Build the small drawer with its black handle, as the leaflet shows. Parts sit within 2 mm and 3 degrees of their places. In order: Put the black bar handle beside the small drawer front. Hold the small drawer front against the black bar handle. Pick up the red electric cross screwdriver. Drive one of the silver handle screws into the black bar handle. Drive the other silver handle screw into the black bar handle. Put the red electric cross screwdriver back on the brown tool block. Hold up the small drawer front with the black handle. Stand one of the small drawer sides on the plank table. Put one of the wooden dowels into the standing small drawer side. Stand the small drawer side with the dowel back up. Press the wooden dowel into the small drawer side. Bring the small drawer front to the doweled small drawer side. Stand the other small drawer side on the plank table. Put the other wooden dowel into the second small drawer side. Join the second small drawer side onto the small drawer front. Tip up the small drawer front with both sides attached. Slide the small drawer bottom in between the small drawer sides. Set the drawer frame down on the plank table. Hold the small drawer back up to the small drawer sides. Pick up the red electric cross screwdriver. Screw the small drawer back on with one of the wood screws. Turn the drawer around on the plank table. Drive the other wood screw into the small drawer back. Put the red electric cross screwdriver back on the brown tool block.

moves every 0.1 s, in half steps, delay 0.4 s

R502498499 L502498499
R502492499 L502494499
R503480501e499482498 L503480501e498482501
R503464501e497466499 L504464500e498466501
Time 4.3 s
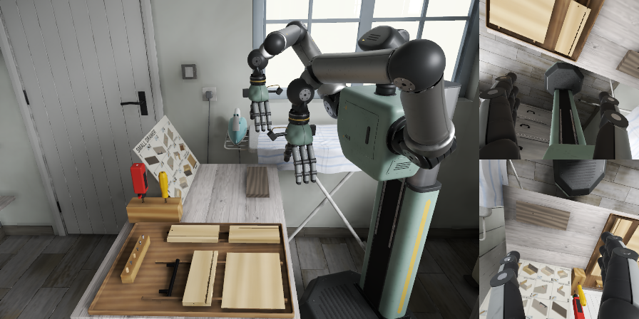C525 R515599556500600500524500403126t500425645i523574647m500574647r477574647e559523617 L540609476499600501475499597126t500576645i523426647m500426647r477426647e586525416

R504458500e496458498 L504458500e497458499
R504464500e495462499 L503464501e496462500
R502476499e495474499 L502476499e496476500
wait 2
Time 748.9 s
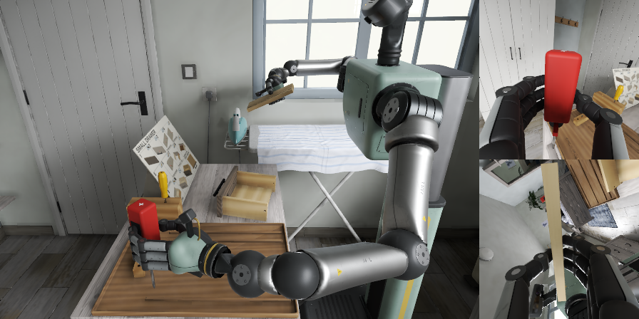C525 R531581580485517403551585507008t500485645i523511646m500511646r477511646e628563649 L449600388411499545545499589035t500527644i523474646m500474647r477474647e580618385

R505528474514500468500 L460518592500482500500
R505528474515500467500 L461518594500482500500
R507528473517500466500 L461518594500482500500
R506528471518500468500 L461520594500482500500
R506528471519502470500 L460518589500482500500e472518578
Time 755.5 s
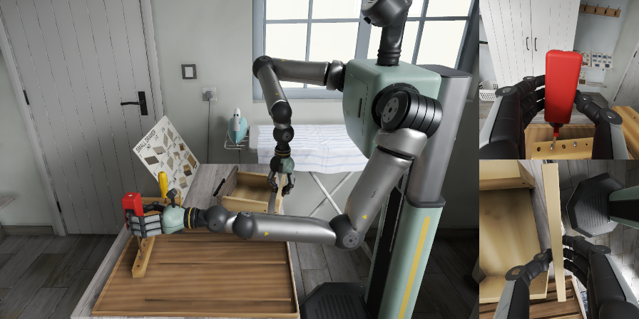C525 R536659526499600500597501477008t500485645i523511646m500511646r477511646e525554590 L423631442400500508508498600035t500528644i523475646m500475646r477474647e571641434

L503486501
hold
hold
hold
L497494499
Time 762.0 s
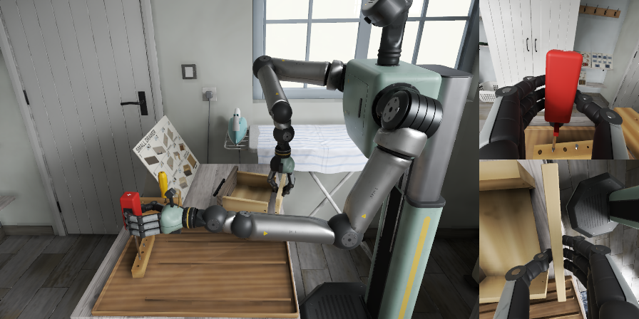C525 R536659527499600500597501477008t500485645i523511646m500511646r477511646e525554590 L422630442400499508508499600035t500528645i523475646m500475646r477474647e570640435

hold
hold
hold
hold
hold
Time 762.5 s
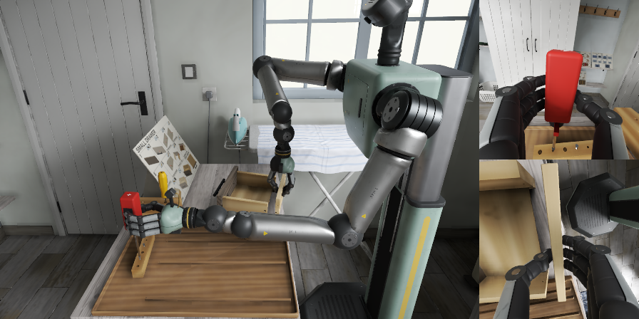C525 R536659527499600500597501477008t500485645i523511646m500511646r477511646e525554590 L422630442400499508508499600035t500528645i523475646m500475646r477474647e570640435

hold
hold
hold
hold
hold
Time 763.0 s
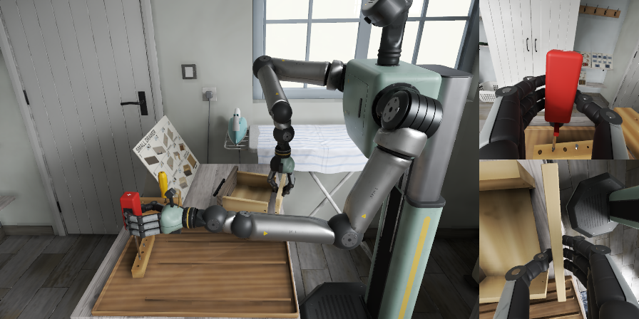C525 R536659527499600500597501477008t500485645i523511646m500511646r477511646e525554590 L422630442400499508508499600035t500528645i523475646m500475646r477474647e570640435

hold
hold
hold
hold
hold
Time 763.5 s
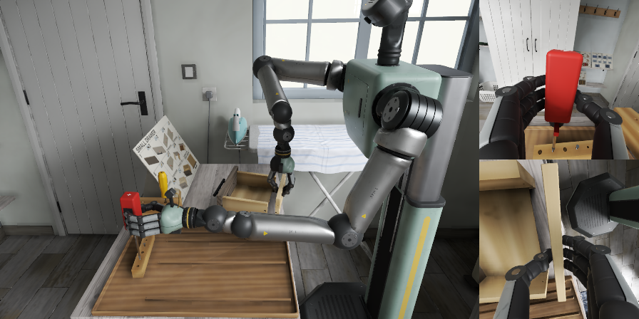C525 R536659527499600500597501477008t500485645i523511646m500511646r477511646e525554590 L422630442400499508508499600035t500528645i523475646m500475646r477474647e570640435

hold
hold
hold
hold
hold
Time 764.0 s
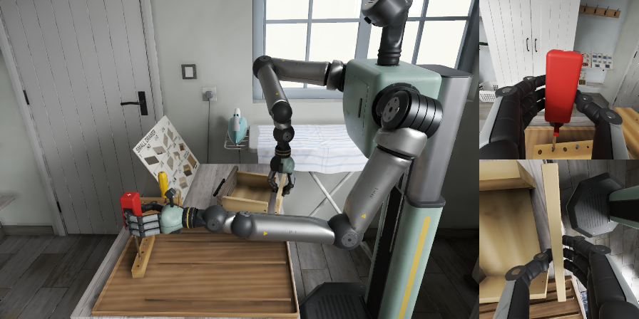C525 R536659527499600500597501477008t500485645i523511646m500511646r477511646e525554590 L422630442400499508508499600035t500528645i523475646m500475646r477474647e570640435

hold
L502504499
L502498499
L503488501
L503474501e495498491
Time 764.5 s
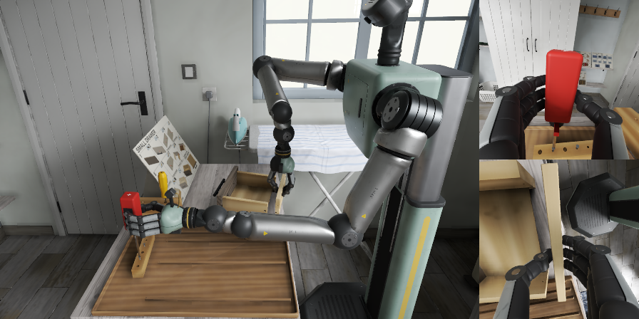C525 R536659527499600500597501477008t500485645i523511646m500511646r477511646e525554590 L422630442400499508508499600035t500528645i523475646m500475646r477474647e570640435

L503460501
L503454501
L503444501
L503440501498500501500
L507446500493500500500
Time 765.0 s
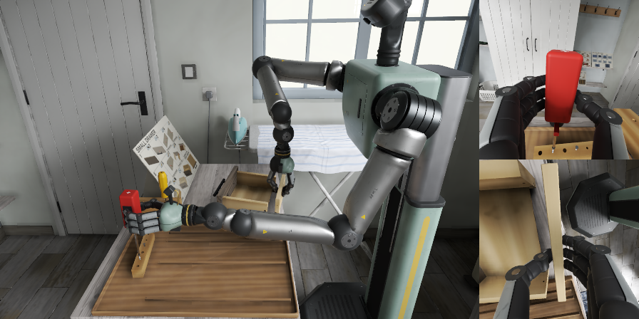C525 R536659526499600500597501477008t500485645i523511646m500511646r477511646e525554590 L421627442400500508508499600035t500528645i523475646m500475646r477474647e570640434

L512458500485502498500
L519476500474502499500
R503498501 L523494500467502499500
L525504499463504497500
L525502499463504497500e510492459
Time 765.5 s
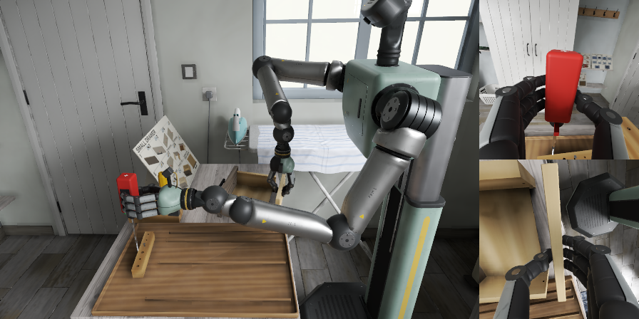C525 R536659527499600500597501477008t500485645i523511646m500511646r477511646e525554590 L422613442400501508508504600035t500528645i523475646m500475646r477474647e567639431

L525504499463502497500e511492461
L525506499463502497500
L524504502465504496500
L524504502466506497500
Rm500478488r500483492 L525504499464506498500
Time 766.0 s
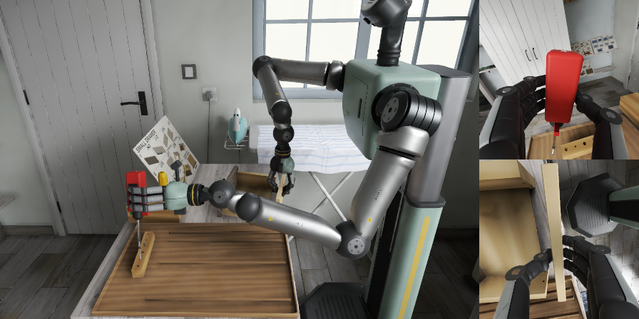C525 R536659526499600500597501477008t500485645i523511646m500511646r477511646e525554590 L428614441401507509511538592035t500528645i523475646m500475646r477475647e571638421

L525504499463506497500
L525504499463508497500
L523504500464508498500
L523506500466506497500
L524504502465508496500e503480463
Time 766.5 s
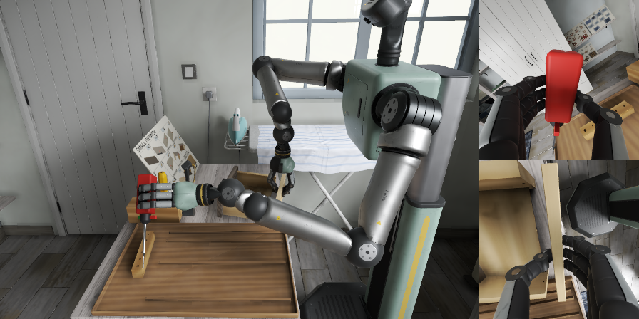C525 R536659526499600500597501477008t500485645i523511646m500511646r477511646e525554590 L435616441402514510517566573035t500528645i523475646m500475646r477475647e575635411

L526504501463508497500e504478460
L525502499464508498500
L525506499466510497500
L523504500466510497500t500465485i500519494m500520494
L524506502466510497500
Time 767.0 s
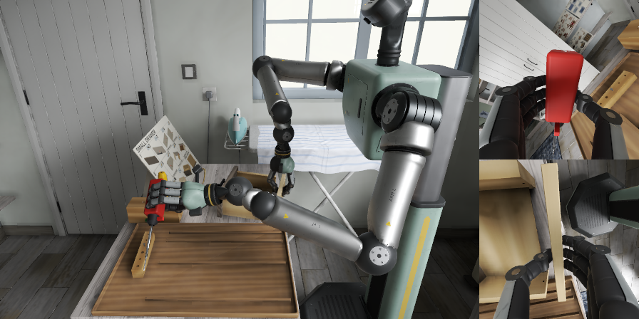C525 R536659526499600500597501477008t500485645i523511646m500511646r477511646e525554590 L441618441403521511523587544035t500528645i523476646m500475646r477475647e578631401

L526506501466512497500
L525506499463512497500
L525506499463512497500
L524506502466512497500
L524506502466512497500
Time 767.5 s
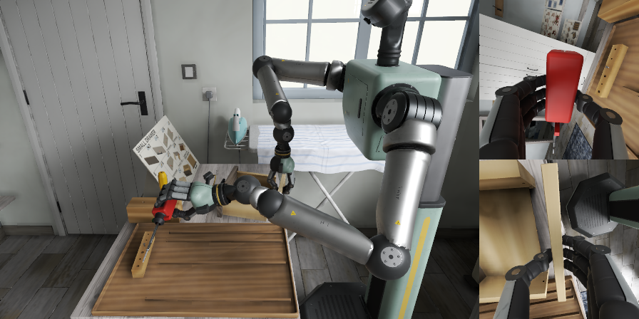C525 R536659526499600500597501477008t500485645i523511646m500511646r477511646e525554590 L447621441405527512529595511035t500528645i523476646m500475646r477475647e581625392

L523506500466512497500
L524506502466514497500
L526508501466516497500
L525508499466516497500
L526508501466516497500e500470477
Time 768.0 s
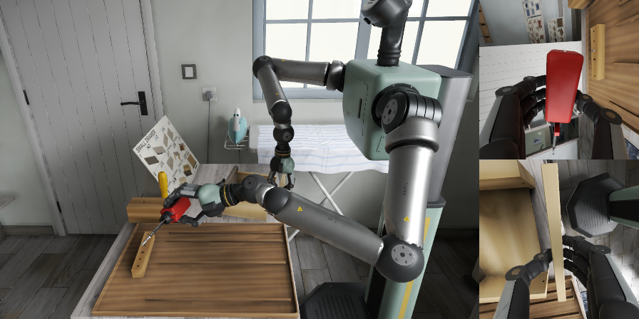C525 R536659526499600500597501477008t500485645i523511646m500511646r477511646e525554590 L453624440407534512531592475035t500528645i523476646m500475646r477475647e582619385

L523506500468516498500e499470479
L523508500468516498500e499474482
L522506501468514498500
L515502502480508498500
L508498502
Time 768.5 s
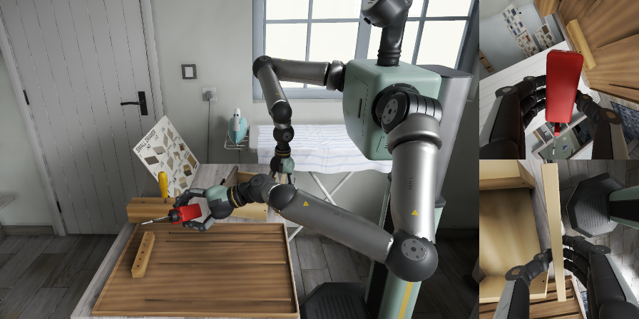C525 R536659526499600500597501477008t500485645i523511646m500511646r477511646e525554590 L459627440410541514526577442035t500528645i523476646m500475646r477475647e583611378

hold
hold
hold
hold
L502496503
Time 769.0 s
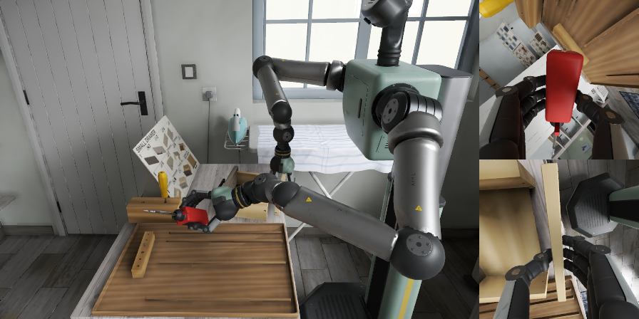C525 R536659526499600500597501477008t500485645i523511646m500511646r477511646e525554590 L462628440411544514523568430035t500528645i523476646m500475646r477475647e583608376

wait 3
L513502502486508499500
L522508501471516499500
L524508502467518499500
L526510501468520498500
L525510499468520498500
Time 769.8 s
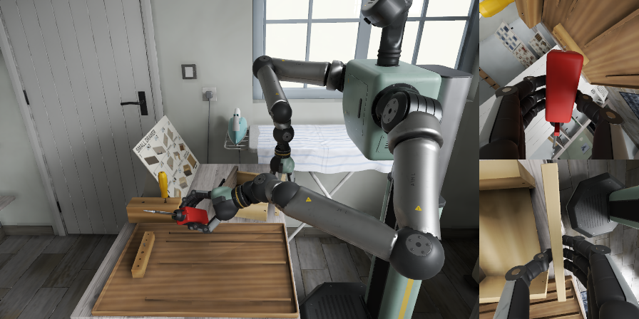C525 R536659526499600500597501477008t500485645i523511646m500511646r477511646e525554590 L463629440412545514522564427035t500528645i523476646m500475646r477475647e583607375

L523510500468520498500
L524510502468520498500
L524510502468520498500
L524512502468520498500
L526512501470520497500
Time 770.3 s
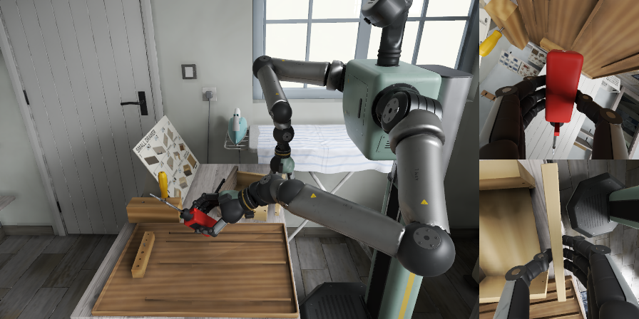C525 R536659526499600500597501477008t500485645i523511646m500511646r477511646e525554590 L469633440416551515507538408035t500528645i523476646m500475646r477475647e584601372

L525510499470522497500
L523512500471522499500
L524512502471522499500
L524512502471524499500
L524512502471524499500
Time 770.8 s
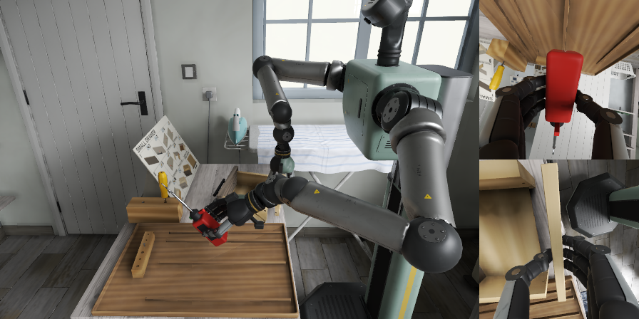C525 R536659526499600500597501477008t500485645i523511646m500511646r477511646e525554590 L475637440420558515488509401035t500528645i523475646m500475646r477475647e585596369

L526514501470522497500
L525512499470524497500
L523512500473524498500
Rt500532482m500478489 L524514502474524499500
L524514502473526498500
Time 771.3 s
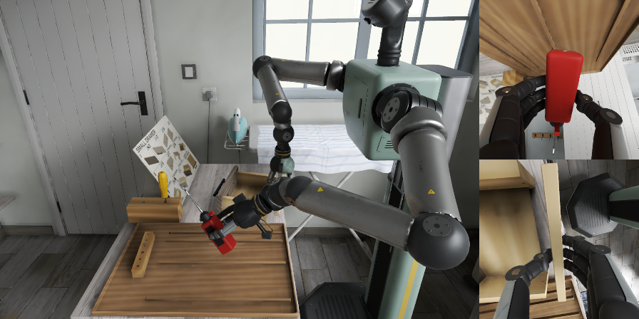C525 R536659526499600500597501477008t500485645i523511646m500511646r477511646e525554590 L481642439424564515467483407035t500528645i523475646m500475646r477475647e585593368

L524514502473526498500
L524514502474526499500
L526514501474526499500
L525514499475526497500
L523514500475526497500
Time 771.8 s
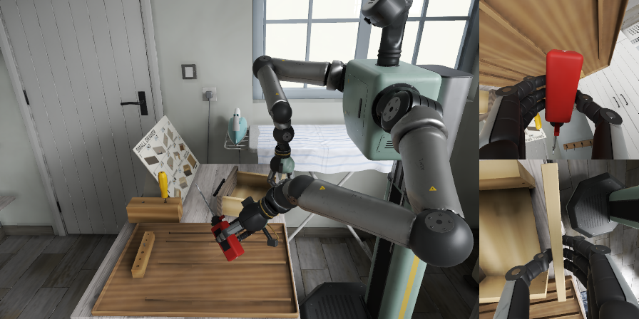C525 R536659526499600500597501477008t500485645i523511646m500511646r477511646e525554590 L487646439429569515446461425035t500528645i523475646m500475646r477475647e586591367

L524514502476528498500
L524514502476528498500
L524516502476528498500
L524514502477528500500
L523514500478528499500
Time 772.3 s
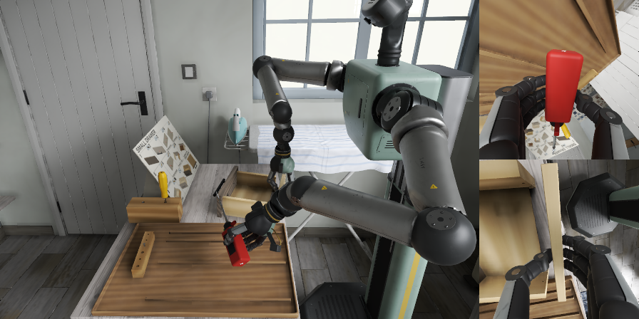C525 R536659526499600500597501477008t500485645i523511646m500511646r477511646e525554590 L494652439435574515429447453035t500528645i523475646m500475646r477475647e586589366

L523516500477530497500
L523516500477530497500
L524514502478528499500
L524514502478528499500
L522514510483524499500
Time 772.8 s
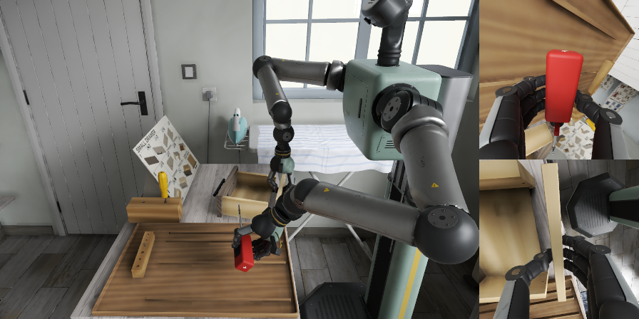C525 R536659526499600500597501477008t500485645i523511646m500511646r477511646e525554590 L500657439440579515420442488035t500528645i523475646m500475646r477475647e587588365

L519512519487516498500
L517510532493508500500
L514508538
L512508535
L508504525t500464484i500519494m500520493
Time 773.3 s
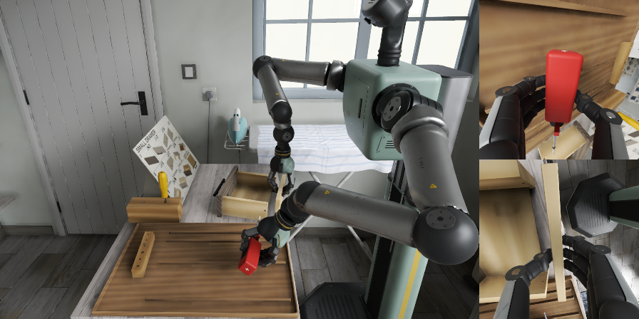C525 R536659526499600500597501477008t500485645i523511646m500511646r477511646e525554590 L505662441445582514419443517035t500528645i523475646m500475646r477475647e586590366

L505500513
L503496505
hold
hold
R499502503499500503500
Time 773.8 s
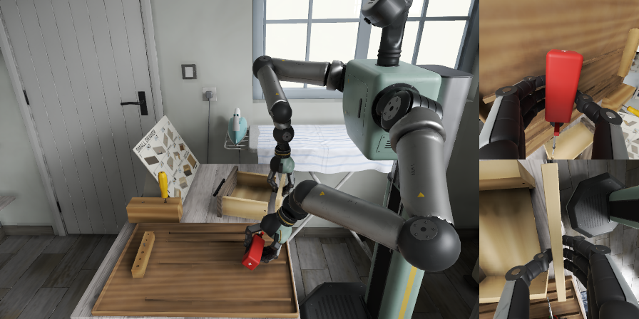C525 R536659526499600500597501477008t500485645i523511646m500511646r477511646e525554590 L507665448445582514420443518035t500528645i523475646m500475646r477475647e584597370

R497506502500500504500
R496508500502500508500
R494510501502500511500
R490510503502502511500
R490508503501502509500
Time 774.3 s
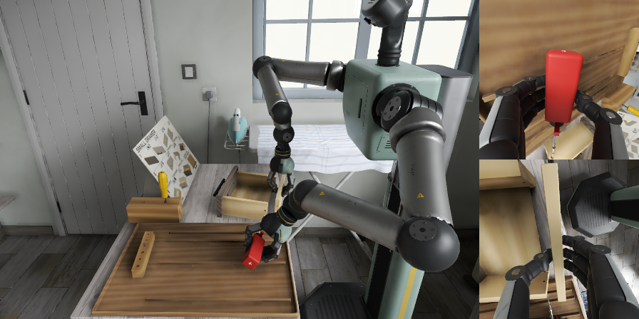C525 R535660526498600500597502477008t500485645i523511646m500511646r477511646e524555590 L507664448445582514420443518035t500528645i523475646m500475646r477475647e583597370

R492504502501500506500
R495502503500500504500
hold
hold
hold
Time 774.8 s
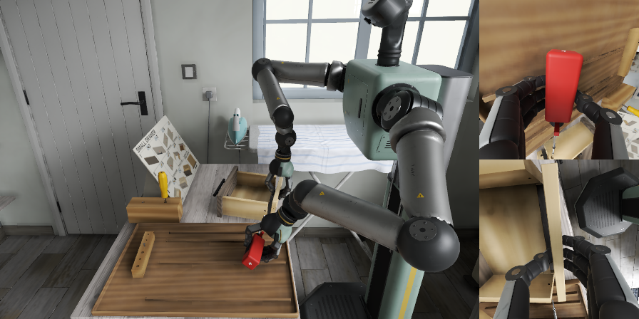C525 R532663527490599502597511477008t500485645i523511646m500511646r477511646e523556587 L507664448445582514420443518035t500528645i523475646m500475646r477475647e583597370

R501498502501500502500
R499498503
R499496503503500501500
R499496503
R498498501501500502500
R498498504
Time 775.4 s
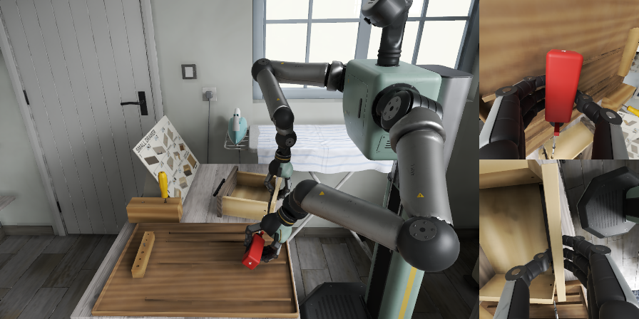C525 R532663527488599502596512477008t500485645i523511646m500511646r477511646e523556586 L507664448445582514420443518035t500528645i523475646m500475646r477475647e583597370

R496498505
R495498503
hold
hold
hold
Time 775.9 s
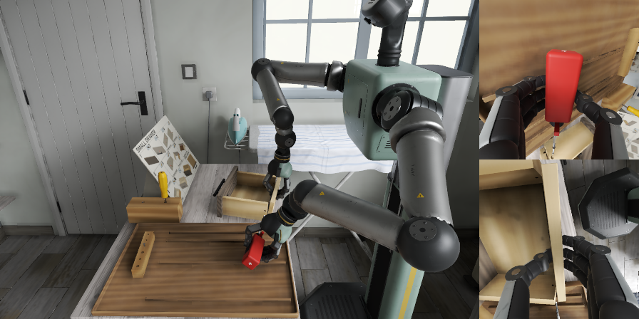C525 R530663527487599504596513477008t500485645i523511646m500511646r477511646e523556586 L507664448445582514420443518035t500528645i523475646m500475646r477475647e583597370

R501498502
R499498503499500498500
R498496504
hold
R497498502
R497498502499500498500
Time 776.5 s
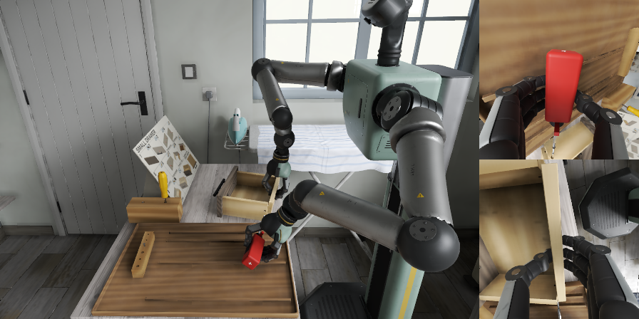C525 R530663527488599503596512477008t500485645i523511646m500511646r477511646e523556587 L507664448445582514420443518035t500528645i523475646m500475646r477475647e583597370

hold
hold
hold
R501498502501500497500
R499498503499500494500
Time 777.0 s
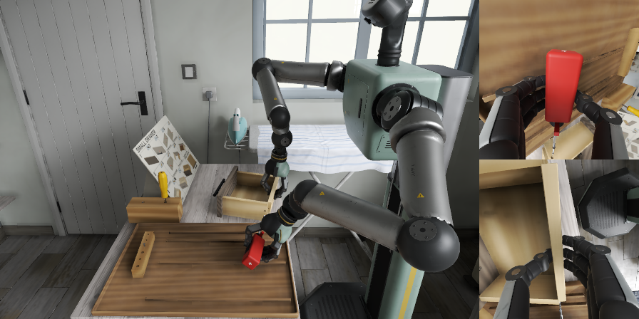C525 R529663527489599503597511477008t500485645i523511646m500511646r477511646e524556588 L507664448445582514420443518035t500528645i523475646m500475646r477475647e583597370

R499500503498500492500
R499500503498500492500
R498498504499500494500
R499498503499500494500
R501500502
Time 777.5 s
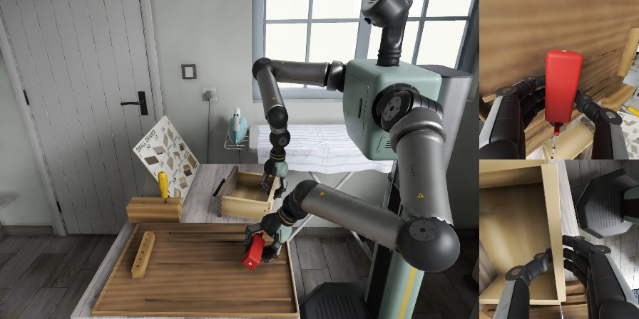C525 R528663528493600502597507477008t500485645i523511646m500511646r477511646e524556589 L507664448445582514420443518035t500528645i523475646m500475646r477475647e583597370

R501500502
R501500502
hold
R501500502
hold
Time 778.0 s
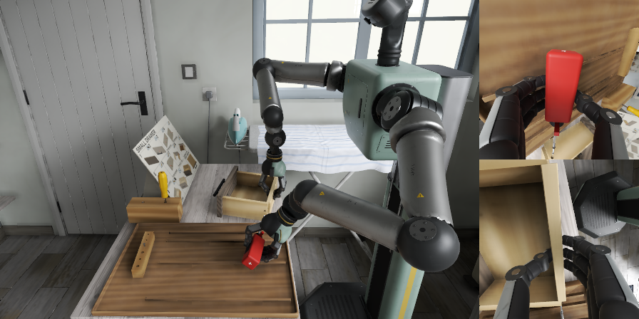C525 R528663528498600501597503476008t500485645i523511646m500511646r477511646e525556591 L507664448445582514420443518035t500528645i523475646m500475646r477475647e583597370

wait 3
R501498502
R499498503
R499498503499500498500
R499498503
R498498504
R498498504
R498498504
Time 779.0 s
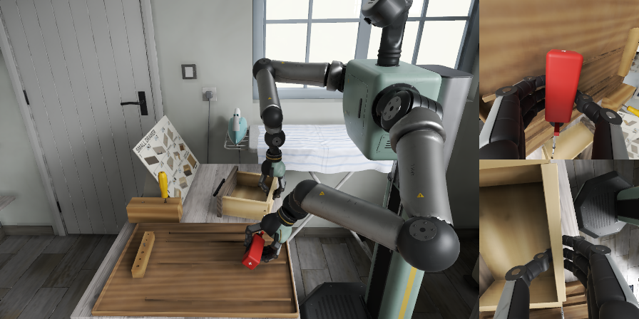C525 R527664528498600501597502477008t500485645i523511646m500511646r477511646e525557591 L507664448445582514420443518035t500528645i523475646m500475646r477475647e583597370

R498496504
R498496504
R499498503
hold
hold
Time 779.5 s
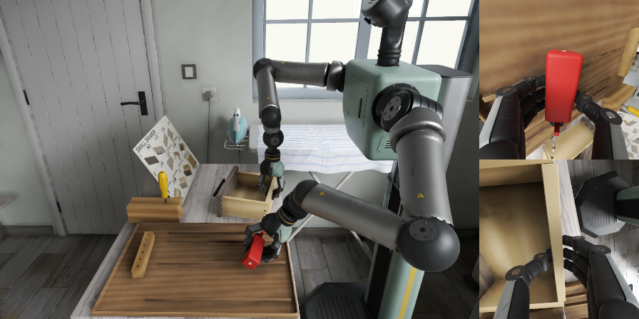C525 R526664528499600501597502476008t500485645i523511646m500511646r477511646e525557592 L507664448445582514420443518035t500528645i523475646m500475646r477475647e583597370

L503498510498502501500
L501500518i500518495
R501496502 L502502522498500501500
R501496502499500503500 L503502521
L502500520499500503500
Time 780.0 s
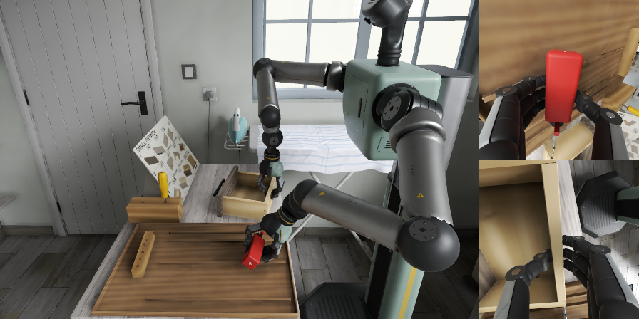C525 R526664528498600501597502476008t500485645i523511646m500511646r477511646e525557592 L507664448445582514420443519035t500528645i523475646m500475646r477475647e583597370

L501500518
L503498512498500501500
hold
hold
hold
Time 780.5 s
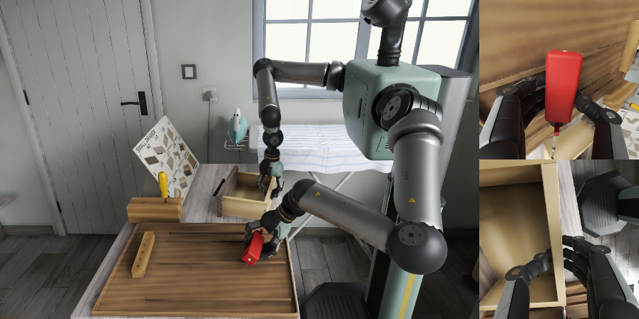C525 R526663528497600500597503476008t500485645i523511646m500511646r477511646e525556592 L507666454444582513421442519035t500528645i523475646m500475646r477475647e581602373

hold
hold
L502498499
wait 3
L504496507
L504494511
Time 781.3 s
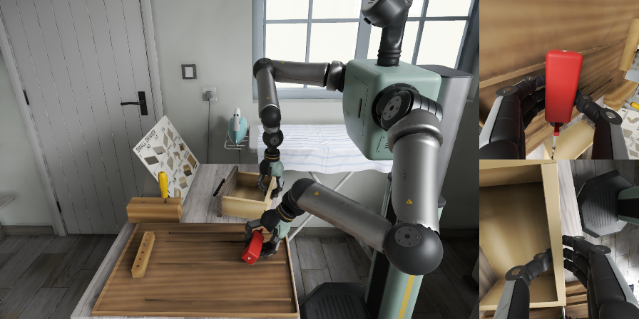C525 R526663528497600501597503476008t500485645i523511646m500511646r477511646e525556592 L507666454444582513420443519035t500528645i523475646m500475646r477475647e580603374

L504494511
L504496511
L504496511
L506496510
L505496509
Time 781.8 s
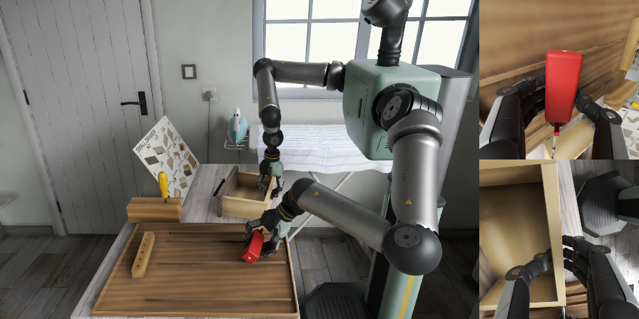C525 R526663528497600501597503476008t500485645i523511646m500511646r477511646e525556592 L507666455444582513420443519035t500528645i523475646m500475646r477475647e580603374

L505496509
hold
hold
hold
L504498507
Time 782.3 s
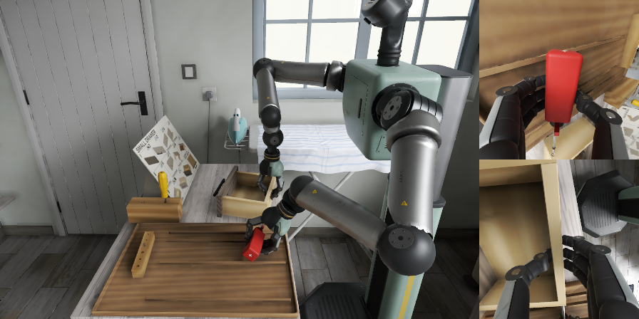C525 R526663528497600501597503476008t500485645i523511646m500511646r477511646e525556592 L508665457444582513421442519035t500528645i523475646m500475646r477475647e578606376

L505498513
L505496516
L505496513
L506498510
L504498511
L503496510
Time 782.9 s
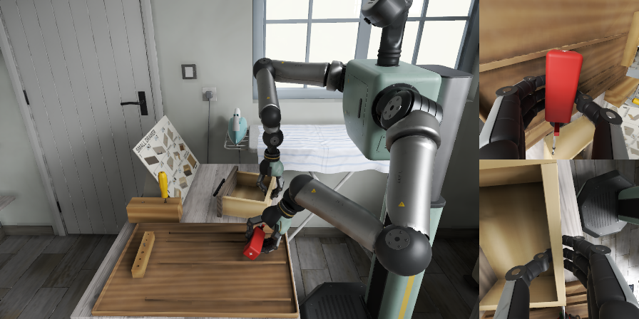C525 R526663528497600501597503476008t500485645i523511646m500511646r477511646e525556592 L509665460444582513420443519035t500528645i523475646m500475646r477475647e577607378

L504496511
L505496513
L505496513
L507496515
L507496515
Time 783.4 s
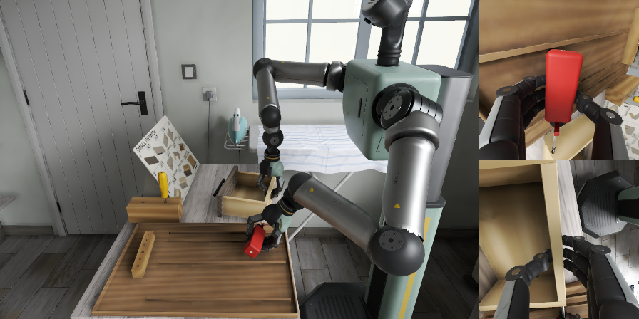C525 R526664529497600501597503476008t500485645i523511646m500511646r477511646e525556592 L509666461444582512420443519035t500528645i523475646m500475646r477475647e576609380

L507496515
hold
hold
hold
hold
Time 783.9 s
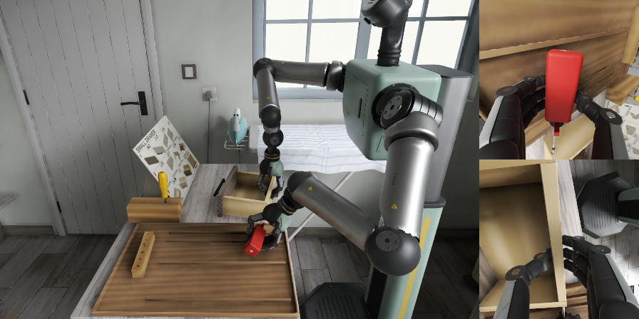C525 R526664529497600501597503477008t500485645i523511646m500511646r477511646e525556593 L509666462444582512420443520035t500528645i523475646m500475646r477475647e575610381

hold
hold
hold
hold
hold
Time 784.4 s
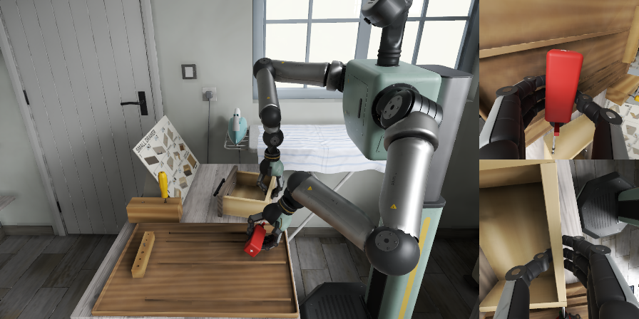C525 R526664529497600501597503477008t500485645i523511646m500511646r477511646e525556593 L509666462444582512420443520035t500528645i523475646m500475646r477475647e575610381

hold
hold
hold
hold
hold
